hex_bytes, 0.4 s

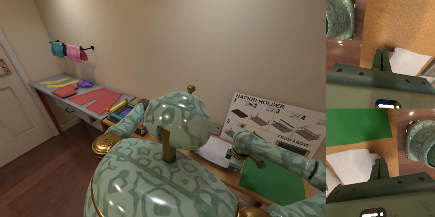R 328 641 417, 4 100 8, -51 9 -86, 2. L 157 641 529, 4 100 7, 50 -8 86, 2. Base. Camera 687, 0 57 82, 100 0 0

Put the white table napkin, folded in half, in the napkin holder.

8036905B587D8067FCFFF80C9605AB79680B807F94800800800
